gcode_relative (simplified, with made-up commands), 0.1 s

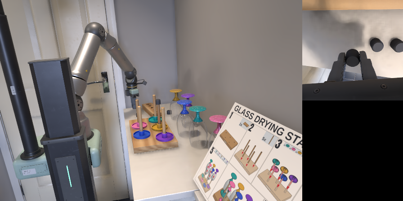R 441 -312 60, 1 0 -100, -97 -23 0, 24. Base. Camera -923 -211 489, 95 -15 -28, -18 -98 -8

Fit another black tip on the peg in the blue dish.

G91 G1 X-13.2 Y0.2 Z19.5 A0.0 B0.0 C0.0 S0.5
